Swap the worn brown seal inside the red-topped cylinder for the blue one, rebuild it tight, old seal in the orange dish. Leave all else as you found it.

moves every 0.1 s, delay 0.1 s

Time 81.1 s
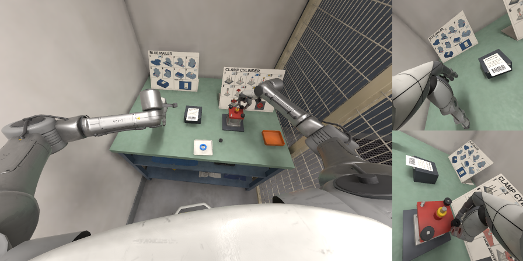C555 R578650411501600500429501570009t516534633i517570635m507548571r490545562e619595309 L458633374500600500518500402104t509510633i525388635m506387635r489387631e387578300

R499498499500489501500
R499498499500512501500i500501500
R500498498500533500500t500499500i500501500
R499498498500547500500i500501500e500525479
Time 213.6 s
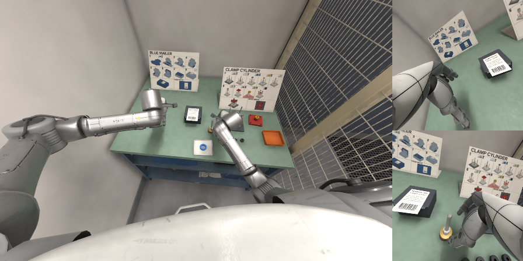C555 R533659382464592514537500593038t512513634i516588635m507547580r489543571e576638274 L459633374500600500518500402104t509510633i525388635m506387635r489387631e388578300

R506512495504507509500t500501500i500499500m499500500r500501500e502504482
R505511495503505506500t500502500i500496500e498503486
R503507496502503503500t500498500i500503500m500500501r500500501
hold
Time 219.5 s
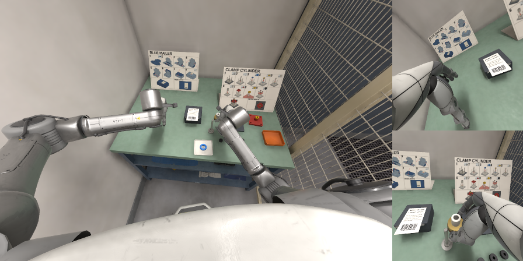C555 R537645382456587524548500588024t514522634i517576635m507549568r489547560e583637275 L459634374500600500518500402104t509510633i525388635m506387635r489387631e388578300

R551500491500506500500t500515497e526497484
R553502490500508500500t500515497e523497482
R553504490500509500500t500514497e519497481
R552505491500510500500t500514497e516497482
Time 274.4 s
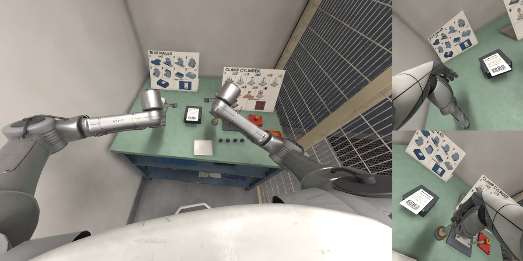C555 R533631386500600500506500600001t517540634i526559636m507557636r489547560e594616306 L459634374500600500518500402104t509510633i525388635m506387635r489387631e388578300

R526464512t500513496
R531470514t500513496
R534476515t500513495e519481508
R535483515500501500500t500513495
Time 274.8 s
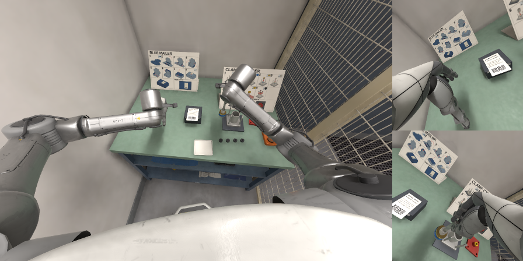C555 R546617392500600500506500600001t517540634i526558636m507557636r489547560e602607312 L459633374500600500518500402104t509510633i525388635m506387635r489387631e387578300

R534490515t500513495i497491496
R532497514t500513496
R529503513t500513496
R525507511t500513496
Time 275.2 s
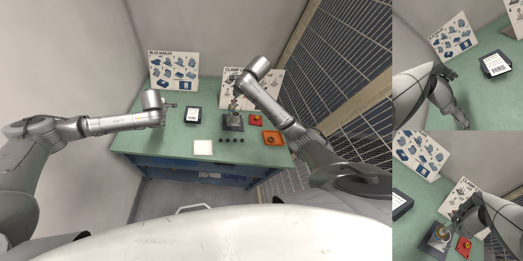C555 R559615399500600499507501600002t517540634i525558636m507557635r489547560e607604311 L459633374500600500518500402104t509510633i525388635m506387635r489387631e387578300

R520510508t500514495
R514511506t500514495
R510511503t500514495
R506509501t500513495
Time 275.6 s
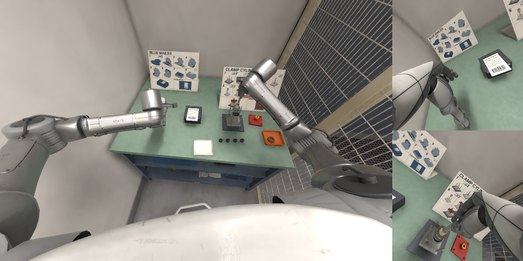C555 R566621403500600499507501600002t517540634i525559636m507557635r489547560e610603309 L459633374500600500518500402104t509510633i525388635m506387635r489387631e387578300

R503507500t499513495
R500506500t499513496
R499504499t499513496
Rt499513496
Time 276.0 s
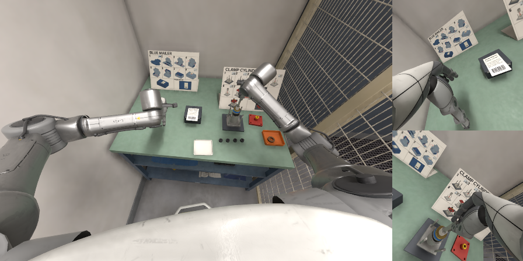C555 R568624404500600500507500600002t517540634i525559636m507557635r489547560e611605307 L459633374500600500518500402104t509510633i525388635m506387635r489387631e387578300

R500499498t499514496
Rt499514496
Rt499513495
R499497499t499513495
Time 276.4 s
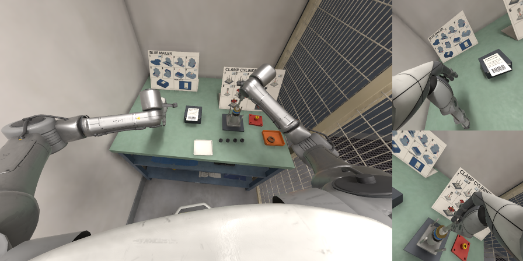C555 R568625403500600500507500600002t517540634i525559636m507557636r489547560e611605307 L459633374500600500518500402104t509510633i525388635m506387635r489387631e387578300

Rt499513495
Rt499513495
Rt499513496
Rt499513496
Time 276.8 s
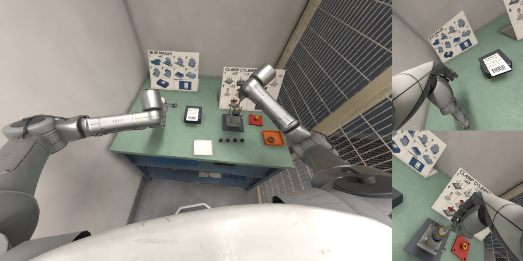C555 R568625403500600500507500600002t517540634i525559636m507557636r489547560e611605307 L459633374500600500518500402104t509510633i525388635m506387635r489387631e387578300

Rt499513496
Rt499513495
Rt499513495
Rt499513495
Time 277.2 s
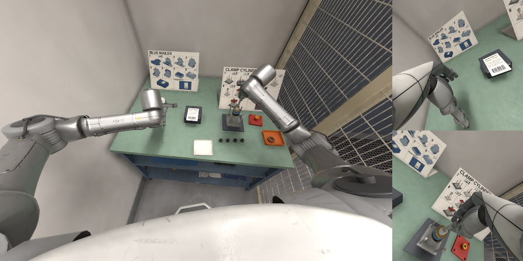C555 R568625403500600500507500600002t517540634i525559636m507557636r489547560e611605307 L459633374500600500518500402104t509510633i525388635m506387635r489387631e387578300

R498497498t498513496
Rt498513496
Rt498513496
Rt498513496
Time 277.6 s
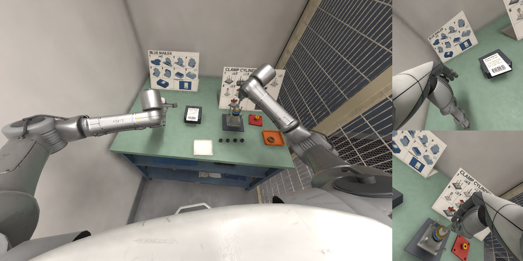C555 R568625403500600500507500600002t517540634i525559636m507557635r489547560e611605307 L459633374500600500518500402104t509510633i525388635m506387635r489387631e387578300

Rt498513495
Rt498513495
Rt498513495
R500498499t498513496
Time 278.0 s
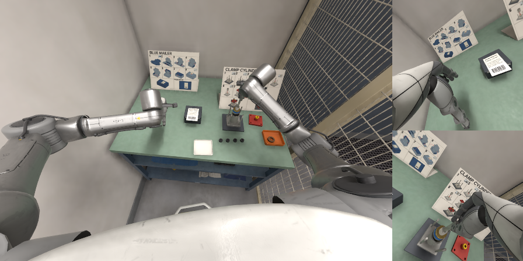C555 R568625403500600500507500600002t517540634i525559636m507557635r489547560e611605307 L459633374500600500518500402104t509510633i525388635m506387635r489387631e387578300

Rt498513496
R501498499t498513496
R501499498t498513495
R501500498t498513495
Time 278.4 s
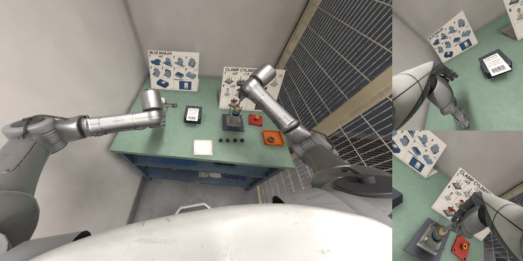C555 R568625403500600500507500600002t517540634i525559636m507557635r489547560e611605307 L459633374500600500518500402104t509510633i525388635m506387635r489387631e387578300

R501501499t498513495
R501503499t498513496
R501504498t498513496
R501504498t497513496
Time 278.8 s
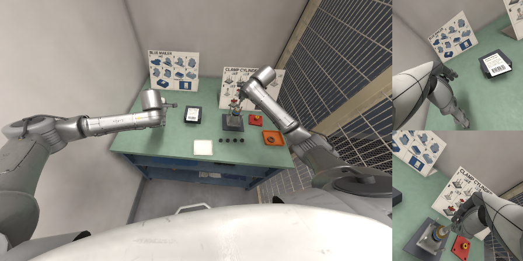C555 R569627403500600500507500600002t517540634i525559636m507557635r489547560e611606306 L459633374500600500518500402104t509510633i525388635m506387635r489387631e387578300

R500504499t497513495
R499504499t497513495
R499503498t497513495
R499502498t497513496
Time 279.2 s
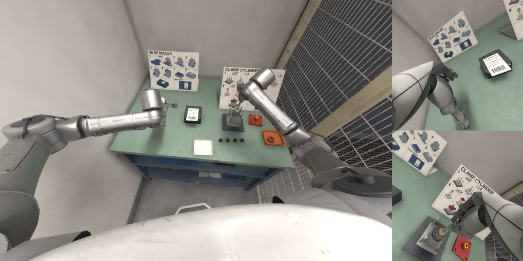C555 R569630404500600500507500600002t517540634i525559636m507557635r489547560e611607305 L459633374500600500518500402104t509510633i525388635m506387635r489387631e387578300

Rt497513496
R500499499t497513496
Rt497513495i499492497
Rt497513495
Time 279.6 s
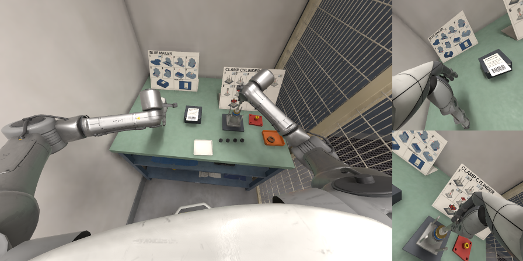C555 R569631404500600500507500600002t517540634i525559636m507556635r489547560e611607305 L459633374500600500518500402104t509510633i525388635m506387635r489387631e387578300

Rt497513495i498492497
Rt497513496
Rt497513496
Rt497513496
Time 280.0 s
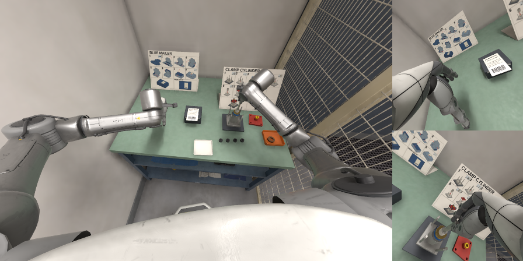C555 R569631404500600500507500600002t517540634i526558636m507557635r489547560e611607305 L459633374500600500518500402104t509510633i525388635m506387635r489387631e387578300

Rt497513495
Rt497513495
Rt497513495
R499499498t497513496
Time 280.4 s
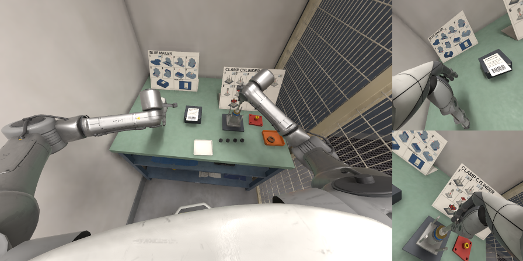C555 R569631404500600500507500600001t517540634i526559636m507557635r489547560e611607305 L459633374500600500518500402104t509510633i525388635m506387635r489387631e387578300

R499503498t497513496
R499506498t497513496
R499509499t497513495
R499512499t496513495
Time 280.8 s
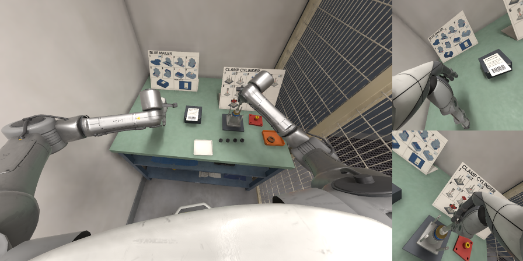C555 R569633403500600500507500600001t517540634i526558636m507557635r489547560e611608304 L459633374500600500518500402104t509510633i525388635m506387635r489387631e387578300

R499517498t496513496
R500522498t496513496m500497498
R501520499t496513496i498491497m500500499e498504497
R501513500t496513496i497489496m500501501
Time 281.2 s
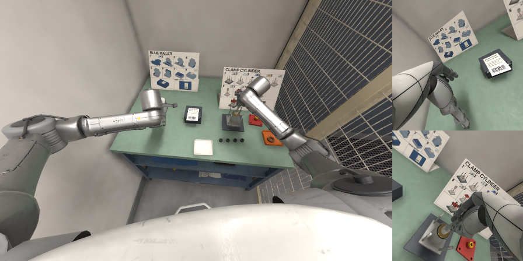C555 R569640404500600499507501600000t517541634i526560636m507553634r489547560e610610303 L459633374500600500518500402104t509510633i525388635m506387635r489387631e388578300

R500504499t496512496
R499503497t496511496m500499500
R499503497t496511495
R499504498t496511496
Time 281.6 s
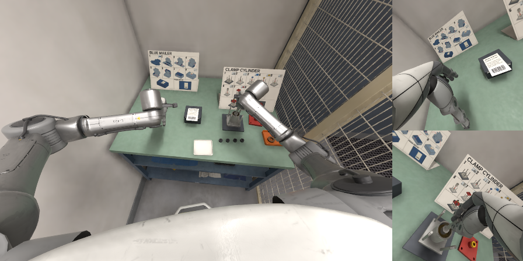C555 R569644403500600500507500600000t517541634i526560636m506554634r489547560e610611301 L459633374500600500518500402104t509510633i525388635m506387635r489387631e387578300

R499504499t496512496
R499503499t496512496m500501500
Rt496512496
Rt495511496
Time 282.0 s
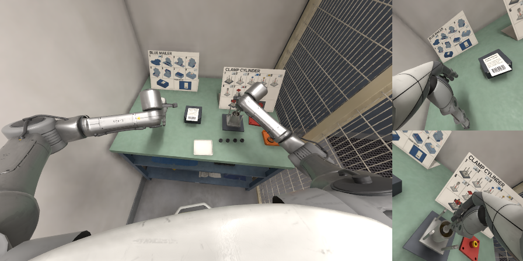C555 R569646403500600500507500600000t517541634i526560636m506554634r489547560e609612300 L459633374500600500518500402104t509510633i525388635m506387635r489387631e387578299

Rt495511496
Rt495511496
R500498499t495511496i497488495
Rt495511495
Rt495511496
Rt495511496
R498498499t495512496
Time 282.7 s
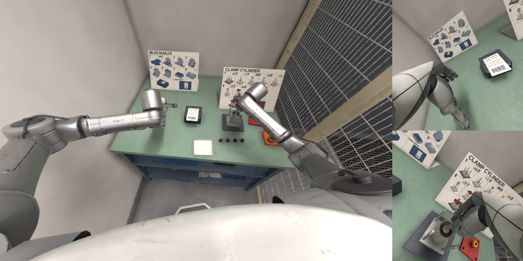C555 R569646403500600500507500600000t517541633i526559636m506554634r489547560e609612300 L459633374500600500518500402104t509510633i525388635m506387635r489387631e387578300

R497499499t495512496
R497500499t495512496
Rt495512496
Rt495512496
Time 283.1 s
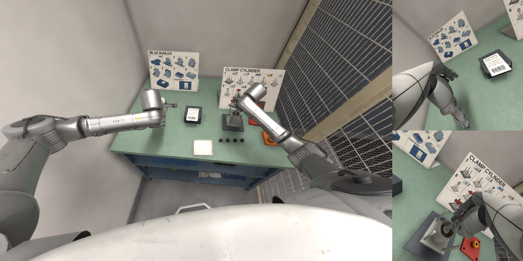C555 R568647404500600500507500600000t517541634i526560636m506554634r489547560e608612301 L459633374500600500518500402104t509510633i525388635m506387635r489387631e387578300

Rt495511496
Rt495511496i497488495
Rt494512496
Rt494512496
